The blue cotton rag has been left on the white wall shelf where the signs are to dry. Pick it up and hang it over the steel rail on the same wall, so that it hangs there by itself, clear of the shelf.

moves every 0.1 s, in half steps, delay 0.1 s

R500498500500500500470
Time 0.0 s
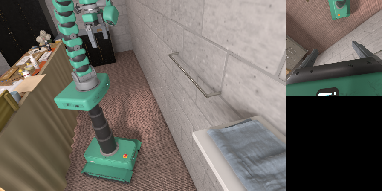C536 R442556443500600499523501597110e402497486

R508500491498502496500
R524504478495504493500
R544512461492508488500
R562518445489510483500
R572520433487512478500
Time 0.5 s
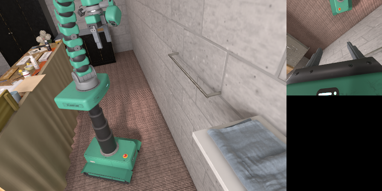C536 R448557438505600496526503596080e404498484

R579522428487514476500
R582524425485514474500
R582522425484514476500
R580520427484514476500
R580522427484512476500
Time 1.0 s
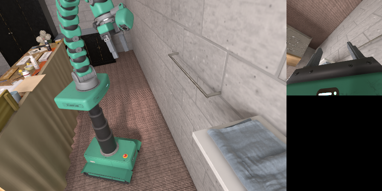C536 R471564417526595481540508591080e412503474

R580522427482512475500
R582520428484514473500
R582520428484514473500
R582522428482514475500
R583522429484514476500
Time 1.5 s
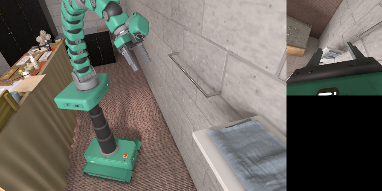C536 R494570396542583464553510584080e423511464

R581520429484514476500
R581524429484512476500
R581522432484512476500
R579524431484514476500
R581524432484514476500
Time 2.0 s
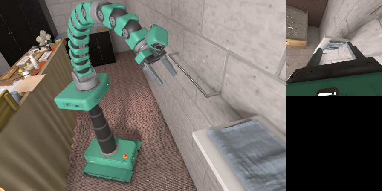C536 R516577377552568448565508576080e437524454

R581522435484512476500
R579524431484512476500
R577526437484512476500
R575522443485510477500
R560520454489508483500
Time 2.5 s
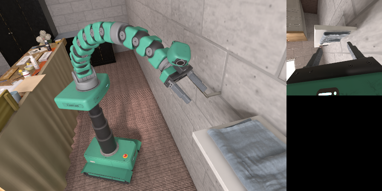C536 R538584359557549434575503566080e454544443

R541512467492506485500
R524502484
hold
R498496499497500497500
hold
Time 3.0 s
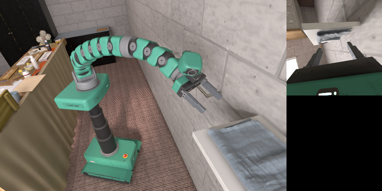C536 R546587353558542430577500564080e460559436

hold
R500496500
hold
hold
R499494502
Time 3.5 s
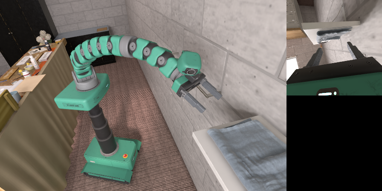C536 R546587353558540429577500563080e460558436

hold
hold
R498496499
hold
R500498497
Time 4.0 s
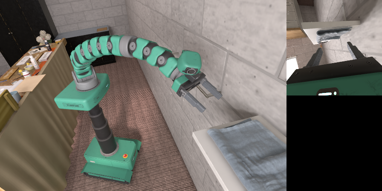C536 R546586353558540429577500563080e460558436

R509502486495502496500
R520510470491502492500
R533518455488504490500e527574465
R535528446486504488500e535588462
R537532450486502488500e540586468
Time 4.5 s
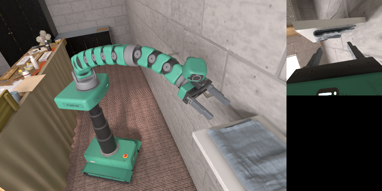C536 R551589345558532425579500562080e463568431

R532534456489502491500e542590478
R523530467e538590483
R514524478497502497500e532580493
R505512491e521550500
R503504500497500500500e510524501
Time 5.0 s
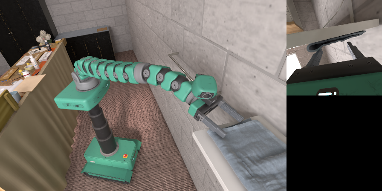C536 R557597336559525423579499561080e473590425

Re504510501
hold
hold
hold
hold
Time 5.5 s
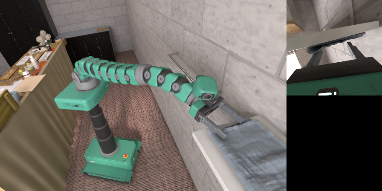C536 R558598336559524423579500561080e474592426

R497496497
R495498493497500497500e503500503
R495500490e502498501
R496496492497502497500e498512499
R496500489495502496500e499526492
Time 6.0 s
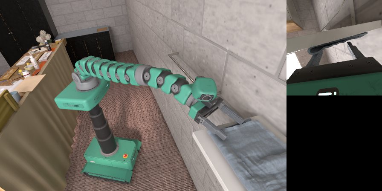C536 R557598335559523423579500561080e474593426

R498502490497500495500e498536490
R498504493497500497500e497524495
R498508496e500502500
R500508500
R497510500
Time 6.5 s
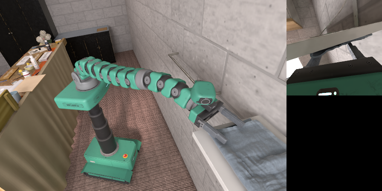C536 R557599332559519422580500560080e474597424

R497508500
R499506502
R500512500
R499498502500500500500
hold
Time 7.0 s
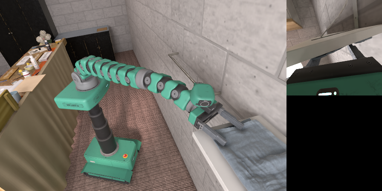C536 R557601333559518421580500560080e475596426

R498498499
hold
hold
hold
R498500499
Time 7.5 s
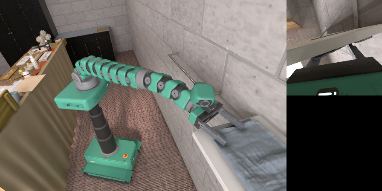C536 R557601332559518421580500560080e475596425

R500502500e497540485
Re496542486
hold
R497500500
R498500499502500501500
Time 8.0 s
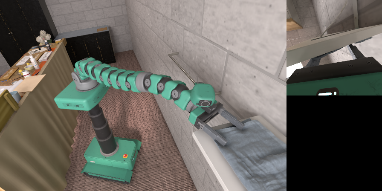C536 R557601332559518421580500560080e474601424

hold
hold
hold
hold
R499502502502500501490
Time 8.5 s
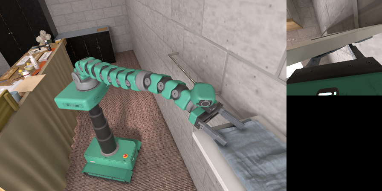C536 R557601332559519421580500560080e474599424

R499502502502500501490
R497502500500500500490
R499502502500500500490
R498500499500500500490
R500500500502500501490
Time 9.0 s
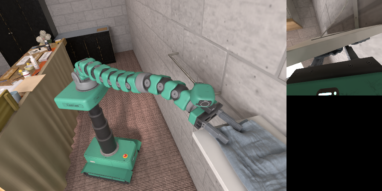C536 R557601332559518421580500560060e474602423

R500500500503500500490
R499500502502500501490
R499502502502500501490
R497500500500500500490
R498500499500500500490
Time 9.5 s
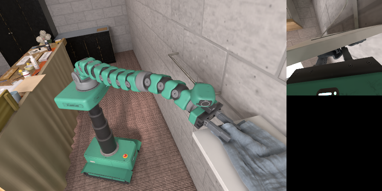C536 R557601332559519421580500560031e474600424

R500500500500500500490
R499500502502500501490
R500500500502500501490
R500500500502500501490
R500500500501500498494e501508498
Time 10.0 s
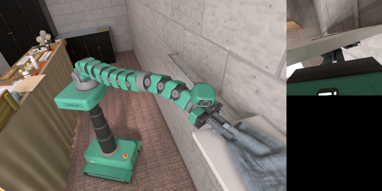C536 R557601332559519421580500560012e474600424

R497502500500500500494e500516494
R497500500502500501495e500506497
R498500499502500501495e502496501
hold
hold
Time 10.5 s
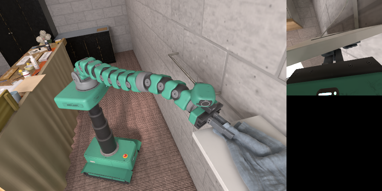C536 R557601332559519421580500560009e475601424

R495480506503498500500
R493458515503494500500
R488434527503486500500e467488483
R486416538500482500500e453464484
R483412548502476501500e445452482
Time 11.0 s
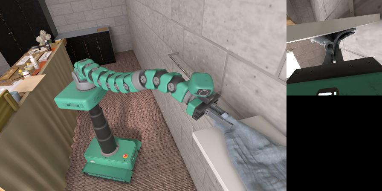C536 R555592336563520425577500564008e471602422

R482410561505472504500
R482418568506468505500
R483426580508464506500
R482428590508462506500
R481434597506460508500
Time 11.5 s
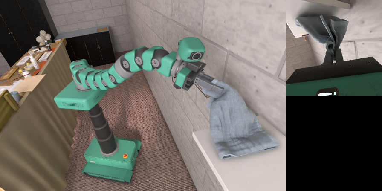C536 R551570354579526444558500581008e458588419

R480448601505460510500e455452494
R481454607504462511500e450446500
R480464614504462511500
R478470615504462511500e455454504
R483484614504464511500e450450507
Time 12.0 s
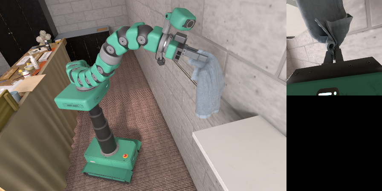C536 R546559383589535473529501596008e448577420

R474486617504466511500e458460512
R480490619504466511500e474476512
R479492618502466513500e481474513
R479492618501466511500e494486513
R481494615501466511500e504492511
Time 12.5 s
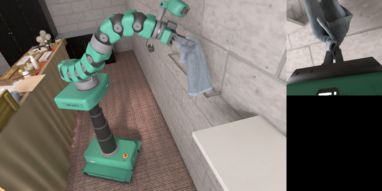C536 R541557414589545498501501600008e438567425

R492498611502468510500e503480515
R504502610502468510500
R519504605499470510500
R538510595499472510500e549480529
R549512581499476507500e554476530
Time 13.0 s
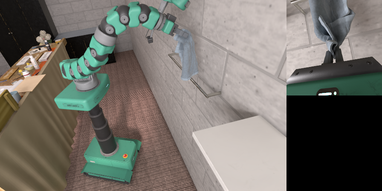C536 R543558443582554521475500597008e441563431

R551510567499480504500e552482531
R544510547500486503500e541488526
R530504533499490502500
R511498517
hold
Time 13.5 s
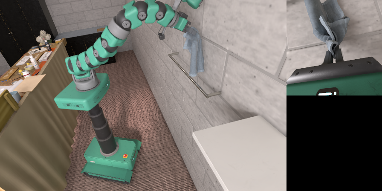C536 R554561456576557531463499593008e453557439

R496498499501496498500
hold
hold
hold
hold
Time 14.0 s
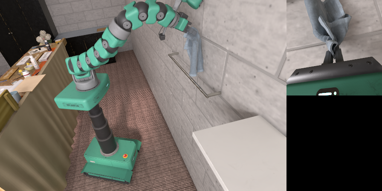C536 R554562457576557532462499592008e454558439

R497496500500496500500
hold
hold
R499498502
hold
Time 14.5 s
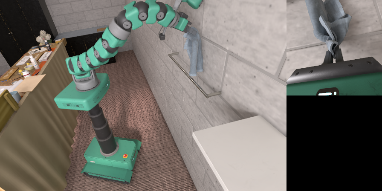C536 R554562457576557532461499592008e454557439

hold
hold
hold
hold
hold
hold
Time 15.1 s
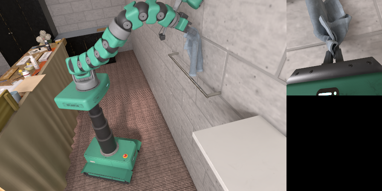C536 R554562457576557532461499592008e454558439

hold
hold
hold
hold
R502498507501486498500
R506500515502474494500
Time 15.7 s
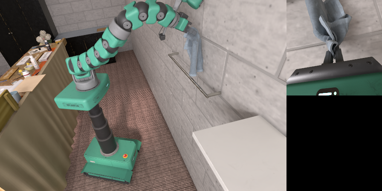C536 R554562457575557533460499592008e454558439

R511506517504468493500
R507506519505466491500
R506506518505468494500
R504502514504474495500
R501498511503484497500
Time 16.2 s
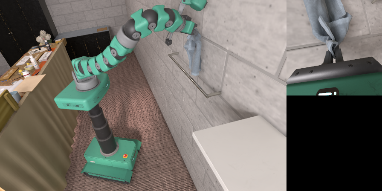C536 R557564461567551555437499578008e463564434

hold
hold
hold
hold
R496496502
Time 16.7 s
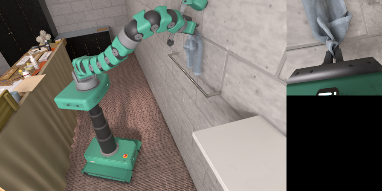C536 R557564462565550557434499575008e465564434

hold
R495498503
hold
hold
hold
hold
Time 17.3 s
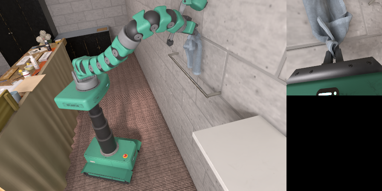C536 R557564462565550557434500575008e465565434

hold
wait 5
R497496500e493490502
Re485476506
Re481470507
Re484468510
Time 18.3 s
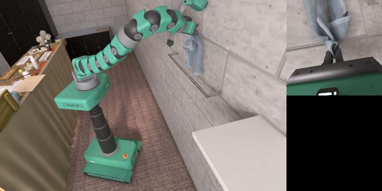C536 R557564462565550557434499575008e463562434

Re480462514
R493496502498498499500e486464514
Re486466517
Re490468518
Re493468520
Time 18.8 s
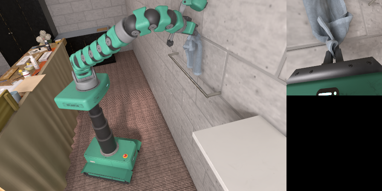C536 R556564462565550557434500575008e459553438

Re497472519
Re499474520
hold
Re504482514
hold
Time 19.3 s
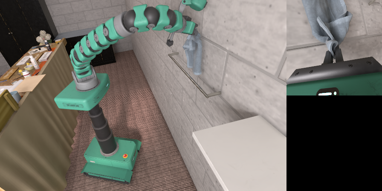C536 R556564462565550557434500575008e458545443

Re501482514
Re502484513
hold
hold
Re506494508
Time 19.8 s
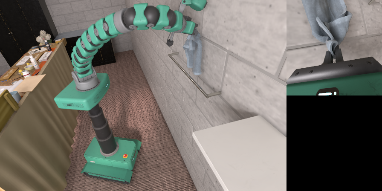C536 R556563462565549557434500575008e458540447

hold
R499502507
hold
R497496503
hold
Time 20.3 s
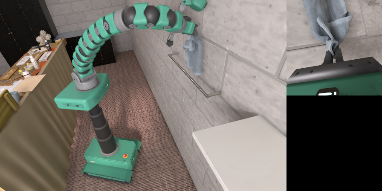C536 R556564462565550557434500575008e459539449

Re505498507
hold
R499508504
R499524502
R499540502499498502500
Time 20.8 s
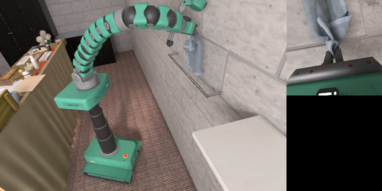C536 R556564462566549557434500575008e459538450

R497554503
R496562499497500500500
R495566496497502500500
R493572496497504503500
R491578492497506503500
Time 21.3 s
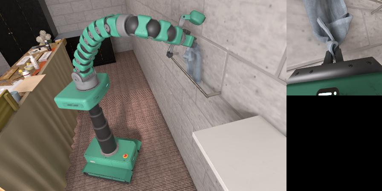C536 R556580462566550556436500576008e458540451

R485578490496506505500
R479578488496508505500
R471570488495508503500
R458558488
R448542487497502503500
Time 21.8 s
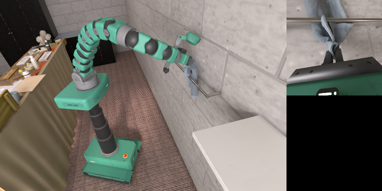C536 R552602458569553549442500581008e456544450

R444538486
R451538490
R462546492
R474550494
R483552499500502500500
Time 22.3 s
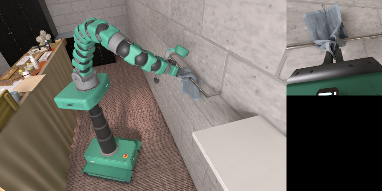C536 R540614455569554548443500582008e447547445

R492550501
R496542499499500502500
R497530497
R498512499
hold
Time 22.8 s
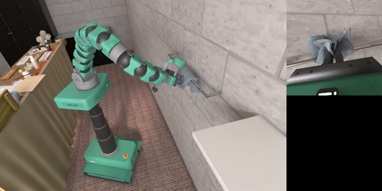C536 R537627455569555548443500582008e447554441

hold
hold
hold
hold
R500496500
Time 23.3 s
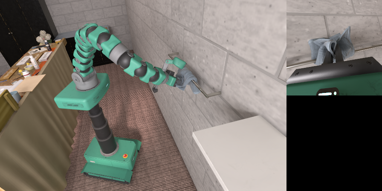C536 R537628455569555548443500582008e448555441

hold
R500498500
hold
hold
hold
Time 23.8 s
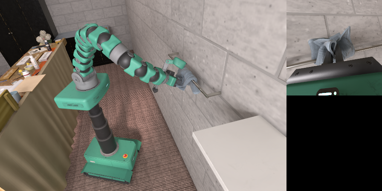C536 R537628455569555548443500582008e448555441

hold
hold
hold
hold
hold
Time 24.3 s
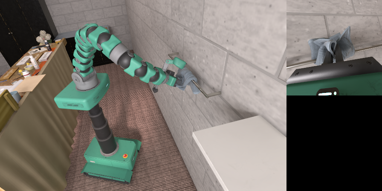C536 R537628455569555548443500582008e448555441

hold
hold
hold
hold
hold
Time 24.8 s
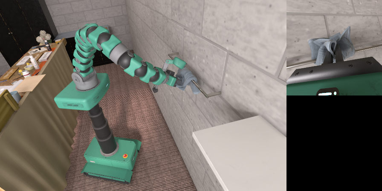C536 R537628455569555548443500582008e448555441

hold
hold
hold
hold
hold
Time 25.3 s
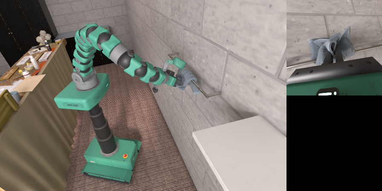C536 R537628455569555548443500582008e448555441

hold
R500496500500500500540
R500496500500500500540
R497498500500500500540
R497498500500500500540
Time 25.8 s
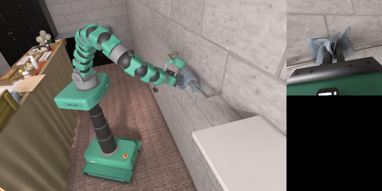C536 R538628455569555548443500582028e448555441

R500496500498500499526
R500496500
hold
hold
hold
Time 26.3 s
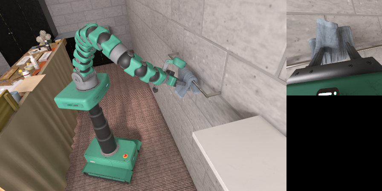C536 R538628455569555547443501582070e448555441

hold
hold
hold
R492496501
R474494496
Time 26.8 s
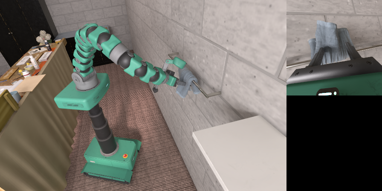C536 R537628455569555547443501582070e448555441

R455488491
R436482485
R424478485502500501500
R419468484
R420460483
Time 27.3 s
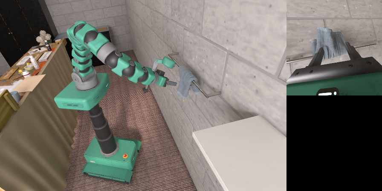C536 R522624451570554547444501583070e435550438

R424460485
R432460487
R451468490
R471482491
R487492497
